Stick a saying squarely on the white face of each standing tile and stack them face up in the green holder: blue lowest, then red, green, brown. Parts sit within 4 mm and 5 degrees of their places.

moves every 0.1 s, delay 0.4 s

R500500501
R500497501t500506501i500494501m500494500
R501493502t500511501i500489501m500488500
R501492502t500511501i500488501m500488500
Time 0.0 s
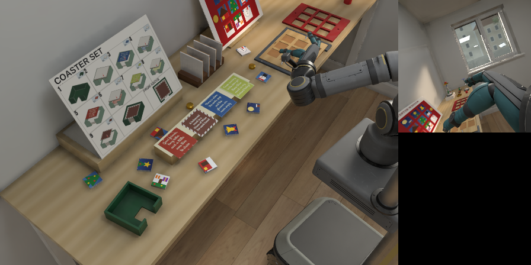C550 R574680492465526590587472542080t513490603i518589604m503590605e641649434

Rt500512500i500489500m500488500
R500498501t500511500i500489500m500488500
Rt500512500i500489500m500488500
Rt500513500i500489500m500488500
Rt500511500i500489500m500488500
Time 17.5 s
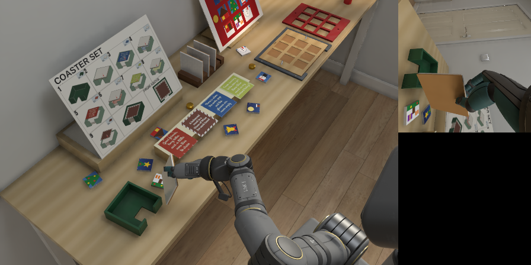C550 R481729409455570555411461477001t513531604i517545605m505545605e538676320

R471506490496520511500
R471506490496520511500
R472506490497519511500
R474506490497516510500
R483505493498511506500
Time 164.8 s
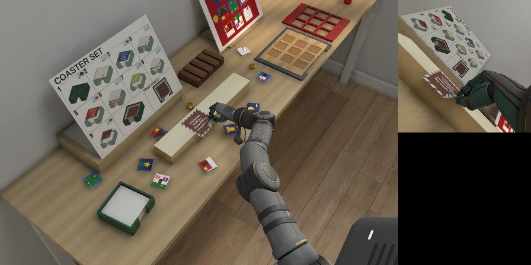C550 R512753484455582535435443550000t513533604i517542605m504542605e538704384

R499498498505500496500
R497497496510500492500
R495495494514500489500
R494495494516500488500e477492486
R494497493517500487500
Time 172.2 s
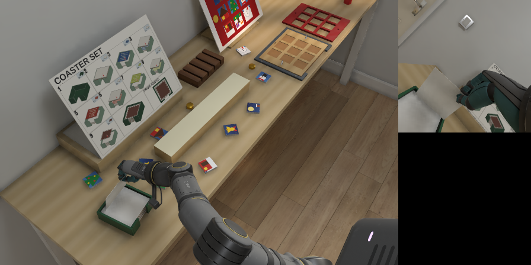C550 R446737409455587522422450537000t513534604i518542605m503541605e512671328

R506518499493500484500
R504517500494500485500t503526486
R502515501495500488500
R501509501496500492500
hold
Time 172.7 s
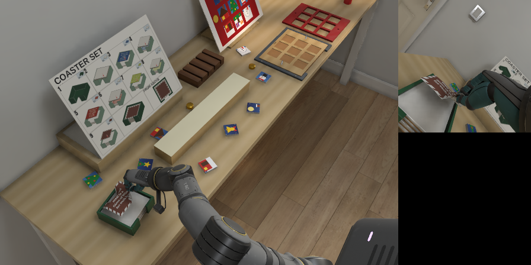C550 R451746406468594514415465539000t513534604i518542605m503540605e512671329

hold
hold
R500500501500497500500
R500501501500494500500
R500503502500493500500
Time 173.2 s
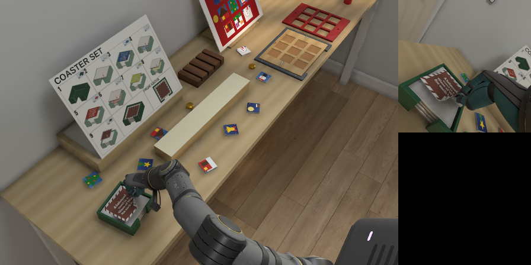C550 R452752406484599507410483541000t513534604i518542605m504541605e510673330

R499505501499494499500
R500507501499497498500
R500507501499499498500
R500505501
R500502501500500499500
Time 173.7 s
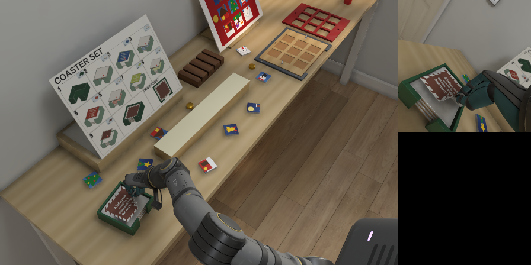C550 R452753406484599506408483536000t513534604i518542605m504541605e510674332

hold
hold
hold
Rt501514494i499491496m500494497
Rt499500500i500499500m500499500
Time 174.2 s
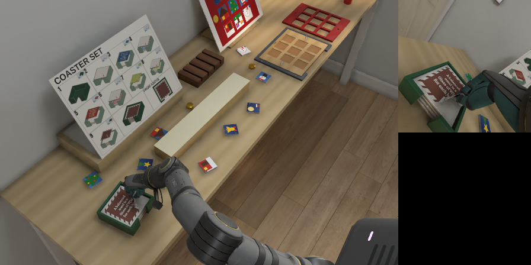C550 R452755406487599505407486533000t513534604i518542605m504541605e509676334

Rt500499500i500501500m500501500
Rt500498500i500502500m500502500
Ri500504500m500502499
Rt501498500i500505500m500503500
Rt501493500i500512500m500509500
Rt500492500i500512498m500509500
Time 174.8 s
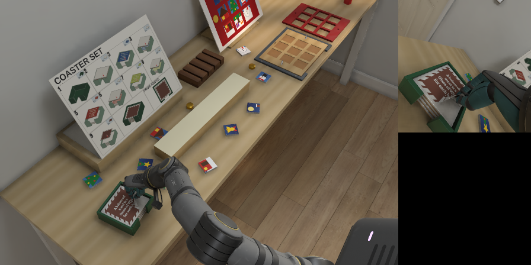C550 R452755406487599505407486533000t513533604i518543606m504541606e509676334

Rt500491500i500508499m500507500
Ri500503499
R500502501t500496501i500500501
R500505501
R502507500
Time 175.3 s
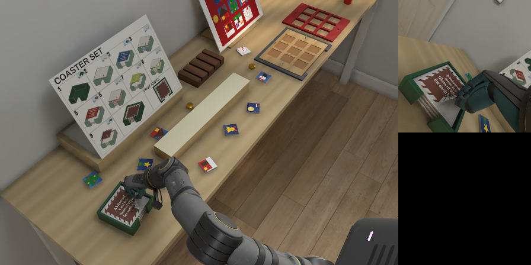C550 R452755406487599505407486533009t513527604i517549606m504549605e509676334

R505506498t499501500
R507501497t500504500
R508497496t500506500
R507492497
R505487498
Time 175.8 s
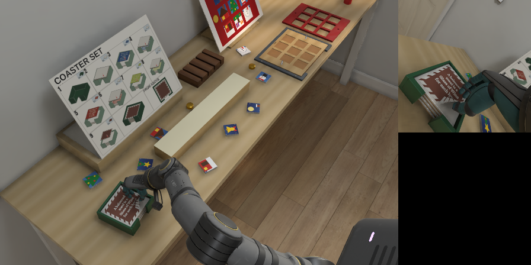C550 R452757406487599505407486533019t513520605i517552605m504552605e509677334

R502484500499502499500
R498485503498506497500
R494488504498509496500
R493489504498509495500
R495492504499507496500
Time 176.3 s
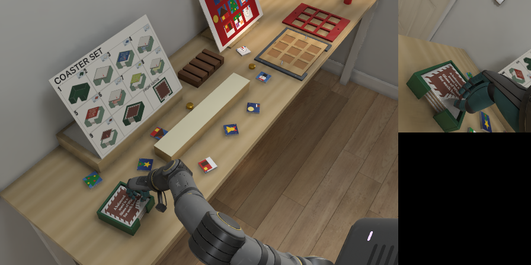C550 R455755404487599505407486533014t513526605i517552605m504552605e510674332

R498495503499504498500
hold
hold
hold
R500511500500500499500
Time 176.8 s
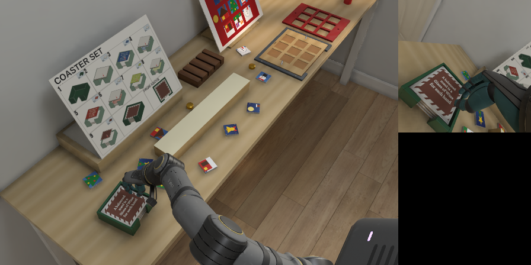C550 R453749406493600503410493544013t513526605i517552605m504552605e510673330

R500522500499501499500e492512501
R500526501
R500521501
R500513501500500499500
hold
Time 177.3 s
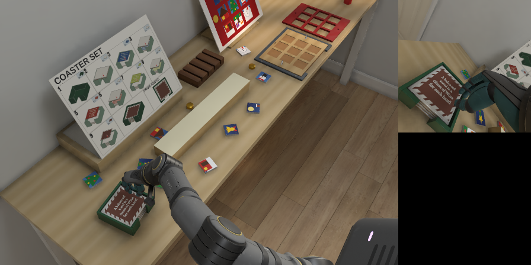C550 R453751406494600503411494545013t513526605i517552605m504552605e510674330

hold
Rt499499500
hold
R500500500t499496500i500503500m500503500
R501488500500500501500t499489500i500508500m500509500
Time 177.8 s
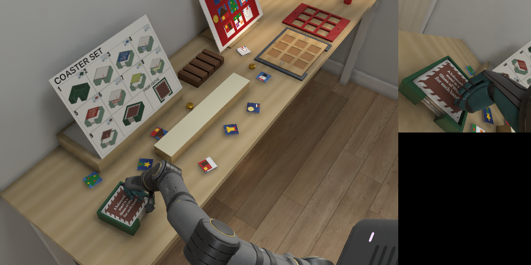C550 R453758406496600502411495546012t513527604i517552605m504552605e507678331

R504472499501500502500t499481500i500513500m500514500
R514460494504500507500t500481500i500517500m500515501
R524456487506500512500t500488500m500513500e533459481
R533458482508500516500e543456480
R538461480509500518500e549458481
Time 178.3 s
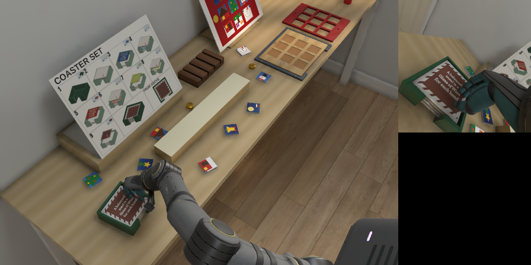C550 R453756406495600502411495546022t512522604i517557605m504557605e508677331

R540463480510500519500e555462485
R539464481509500518500e560467489
R536469482508500516500e557475492
R530476485506500514500
R518486491504500509500
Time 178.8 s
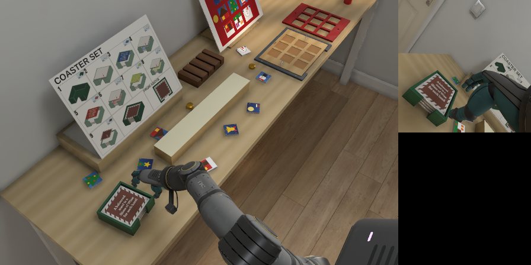C550 R465736399473595514415470544053t512506604i517571605m503572605e524660323

hold
R502498500
hold
hold
hold
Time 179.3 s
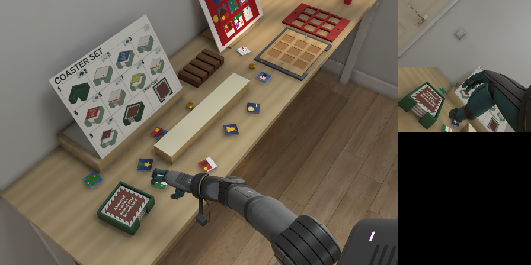C550 R478724392453585525425447539053t512506604i517572605m503572605e544650317

hold
hold
hold
hold
hold
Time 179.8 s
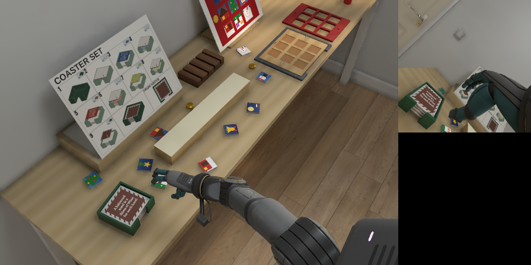C550 R478723392453585525425447539053t512506604i517572605m503572605e544650316

hold
hold
hold
hold
hold
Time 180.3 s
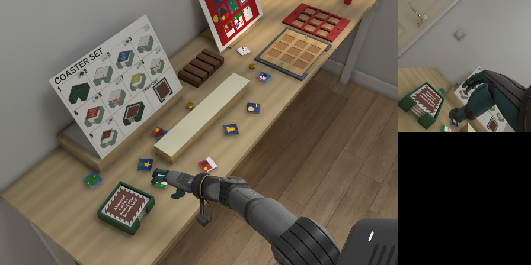C550 R478723392453585525425447539053t512506604i517572605m503572605e544650316

done
